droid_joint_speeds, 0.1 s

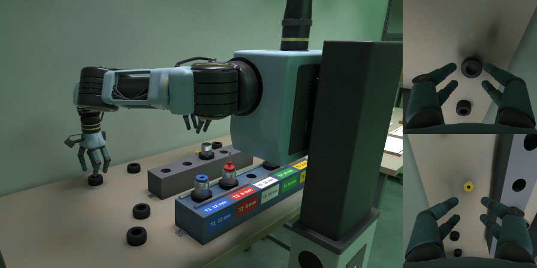R joints 92 30 -97 84 92 -84 -126, 527 -121 149, 0 0 -100, -100 0 0, 38, tips 18 -27 131, 19 27 131, -19 27 131, -19 -27 131. L joints 87 30 -111 53 -78 71 31, 602 276 58, 0 0 -100, 99 17 0, 45, tips 19 31 131, 19 -31 131, -19 -31 131, -19 31 131. Torso joints 707. Base. Camera -336 631 490, 71 -64 -31, -66 -75 2

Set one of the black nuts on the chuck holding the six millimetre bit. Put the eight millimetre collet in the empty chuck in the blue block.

[-0.29, -0.05, -0.11, -0.10, -0.21, 0.29, -0.02, 0.66, 0.000, 0.000, 0.000, 0.000, 0.000, 0.000, 0.000, 0.000, 0.000, 0.000, 0.000, 0.000, -0.15, -0.09, 0.01, -0.18, 0.00, -0.09, -0.08, 0.59, 0.000, 0.000, 0.000, 0.000, 0.000, 0.000, 0.000, 0.000, 0.000, 0.000, 0.000, 0.000, 0.000, 0.003, -0.001, 0.00]
